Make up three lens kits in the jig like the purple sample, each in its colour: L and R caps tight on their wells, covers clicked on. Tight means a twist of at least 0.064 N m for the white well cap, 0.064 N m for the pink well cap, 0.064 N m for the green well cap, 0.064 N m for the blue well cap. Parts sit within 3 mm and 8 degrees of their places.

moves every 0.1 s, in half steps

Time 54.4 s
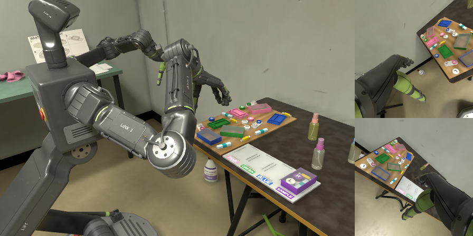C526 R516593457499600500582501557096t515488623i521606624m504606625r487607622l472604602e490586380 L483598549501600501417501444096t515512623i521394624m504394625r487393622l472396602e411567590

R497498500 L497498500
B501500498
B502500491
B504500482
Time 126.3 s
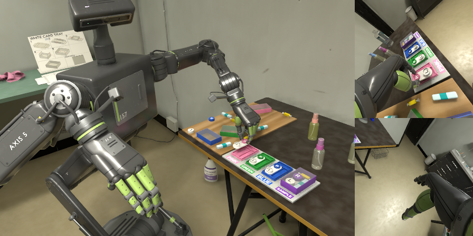C526 R470593358499600501585501448096t515488623i521606624m504606625r487607622l472604602e388586351 L553640478500600500443500582008t515470624i515437625m507455565r490458558l478459552e528575573

L504522493499490499500t500494499i500505499
L500520500t500495499i500504499m500501501r500500501l501501501
L500514503l501501502
L501508501i501505499m500501502r500501502
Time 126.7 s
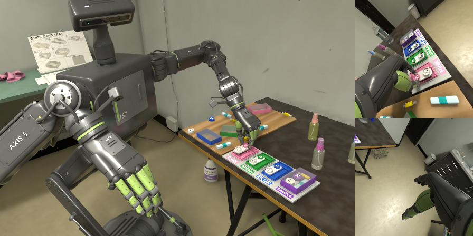C526 R470593358499600501585501448096t515488623i521606624m504606625r487607622l472604602e388586351 L554644478501600500441501580008t515469624i515437625m507456566r490458559l479459553e530576571

L500504500
hold
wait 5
L499498501
hold
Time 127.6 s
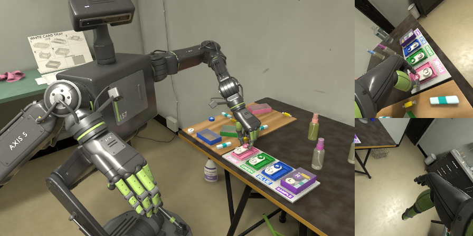C526 R470593358499600501585501448096t515488623i521606624m504606625r487607622l472604602e388586351 L554644478501600500441501581008t515469624i515436626m507457567r490459560l479460554e530576571

L499498501
hold
hold
L504500496514498520500
L507502493527496535500
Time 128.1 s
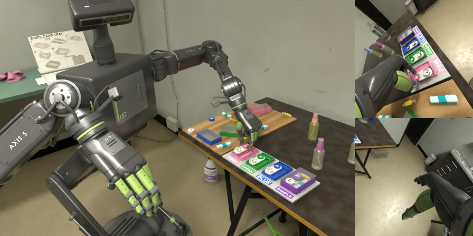C526 R470593359499600500585501448096t515488623i521606624m504606625r487607622l472604602e388586351 L554645478491599506440490580008t515469624i515436626m507457567r490459560l479460554e531576569

L506502491521498527500
L501506496
L503504500
L506502503497500497500
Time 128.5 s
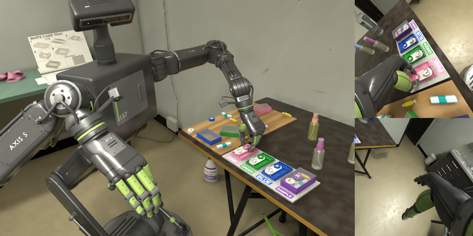C526 R470593358499600501585501448096t515488623i521606624m504606625r487607622l472604602e388586351 L554646477484598513441480578008t515469624i515436626m507457567r490459560l479460554e536575564

L501502504490500487500
L494502506483500480500t501497499i500504499m500500501
L493500504487500485500t500499500i500501500m500500501
Lt500501500i500499500m500500499
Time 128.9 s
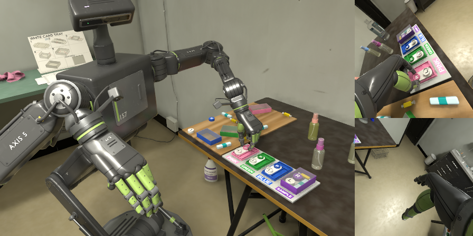C526 R470593358499600501585501448096t515488623i521606624m504606625r487607622l472604602e388586351 L554646478494600504440493579009t515470624i515436626m507457568r490459560l479460554e532576568

Lt500503500i500496500m500500499
Lt500503500i500496500
Lm500500501
Lm500500502r500500502l500500502
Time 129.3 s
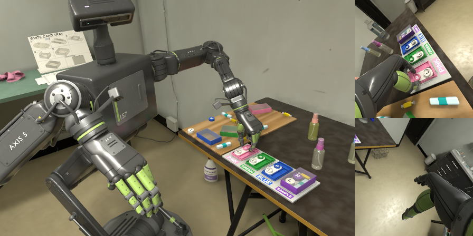C526 R470593358499600501585501448096t515488623i521606624m504606625r487607622l472604602e388586351 L554646478494600504440493579014t515473624i515432626m507457567r490459560l479460554e532576568

Lt500501500m500501503r500501504l500502503
Lm500501504r500501505
Lr500501503l501501503
Lr500500502
Lm499500502
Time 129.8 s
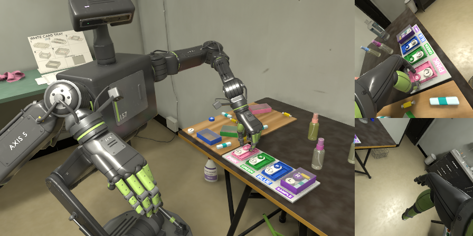C526 R470593358499600501585501448096t515488623i521606624m504606625r487607622l472604602e388586351 L554646478494600504440493579014t515474624i515432626m507458572r490460565l479461559e532576568

Lr500500501l500499501
L500498500m500499502
L500492500l500500501
L500484500m500499501
L501476501
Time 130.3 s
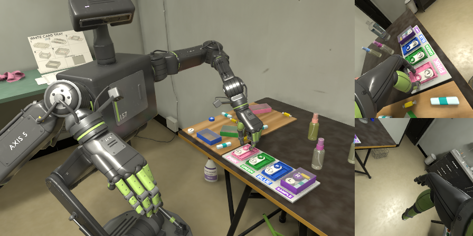C526 R470593358499600501585501448096t515488623i521606624m504606625r487607622l472604602e388586351 L554644477494600504440493579014t515474624i515432626m506457574r490460566l479461560e532576568

L499470501
L499472501
L500480500
hold
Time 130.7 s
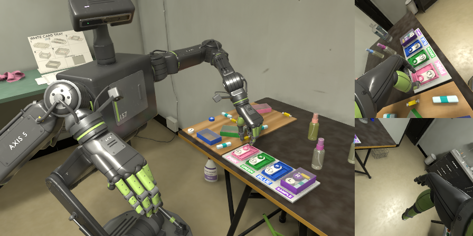C526 R470593358499600501585501448096t515488623i521606624m504606625r487607622l472604602e388586351 L554639477494600504440493579014t515474624i515432626m506457574r490460566l479461560e531575569

L500496500
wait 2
Lt500501500i500499500m500500501
Lt500509502i501489502m499499512
Lt500523502i503476502m498486534
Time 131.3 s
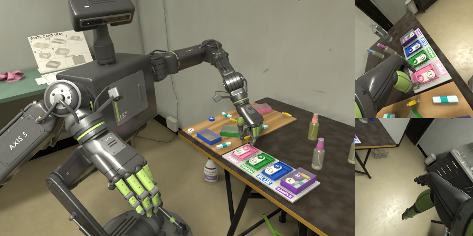C526 R470593358499600501585501448096t515488623i521606624m504606625r487607622l472604602e388586351 L554639477494600504440493579023t515479626i516425627m506457581r490460566l479461560e532575569

Lt500532499i506469498m498456547
Lt500529496i506475496m499442537
Li505486497m502453517
Lt500508498m502474502
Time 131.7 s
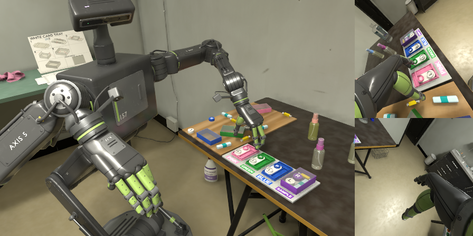C526 R470593358499600501585501448096t515488623i521606624m504606625r487607622l472604602e388586351 L554639478494600504440493579096t515511623i523397625m505399626r490460566l479461560e532575569

hold
hold
L500494503t500484502i500513501m500510500
L501488507500498500500t500483502i500516501m500512500
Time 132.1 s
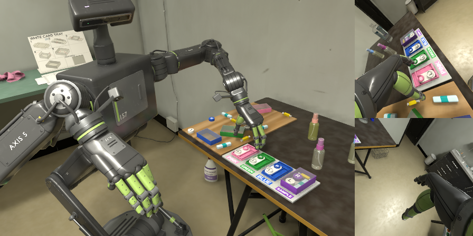C526 R470593358499600501585501448096t515488623i521606624m504606625r487607622l472604602e388586351 L554639478494600504440493579096t515509624i523398625m506396625r490460566l479461560e531575570

L504486518500496500500t500485501i500514501m500512500
L506486531499494499500t500489500i501512500m501512500
L509492545499492499500t500489500i500512500m501512500
L510496552500492497500t500487500i500511500m500512500
